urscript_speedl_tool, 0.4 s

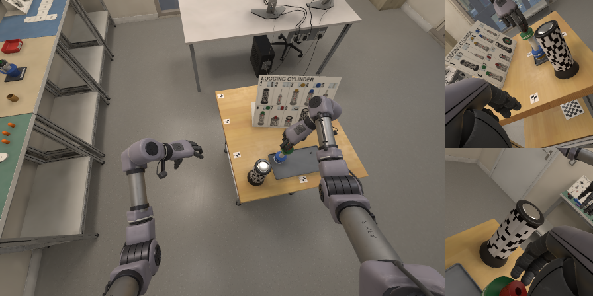R 318 739 342, 0 100 0, -89 0 -46, 35, tips 15 22 124, 23 71 125, 5 71 125, -11 40 66, -27 38 60. L -145 698 253, 0 100 0, -87 0 -49, 96, tips 15 12 123, 26 -105 124, 5 -106 125, -16 -106 122, -40 -102 103. Base. Head -11 66. Camera 1802, 0 91 41, 100 0 0

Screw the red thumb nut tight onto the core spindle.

speedl(in_tool([0.000, 0.000, 0.000, 0.00, 0.00, 0.00]), a=5) # right
rq_move(210) # right
set_thumb([0.000, 0.026, 0.000]) # right
set_index([-0.004, -0.024, 0.000]) # right
set_middle([0.000, -0.027, 0.000]) # right
set_ring([0.000, 0.000, 0.000]) # right
set_little([0.000, 0.000, 0.000]) # right
speedl(in_tool([0.000, 0.000, 0.000, 0.00, 0.00, 0.00]), a=5) # left
rq_move(0) # left
set_thumb([0.000, 0.000, 0.000]) # left
set_index([0.000, 0.000, 0.000]) # left
set_middle([0.000, 0.000, 0.000]) # left
set_ring([0.000, 0.000, 0.000]) # left
set_little([0.000, 0.000, 0.000]) # left
set_base([0.000, 0.000, 0.000])
set_head([0.00, 0.00])
